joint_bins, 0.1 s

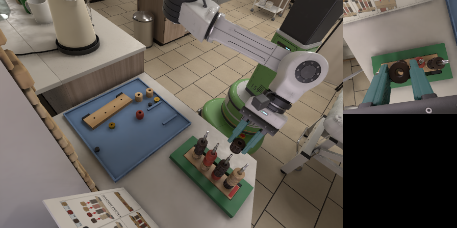R joints 1 83 -107 126 47 -93 -66, 680 377 949, 48 13 -87, 27 -96 0, 33. Torso joints 432. Base. Camera 1004 497 1366, -38 -52 -77, -88 47 11

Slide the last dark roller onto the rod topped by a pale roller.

121 128 130 122 129 128 127 63 128 128 128 128
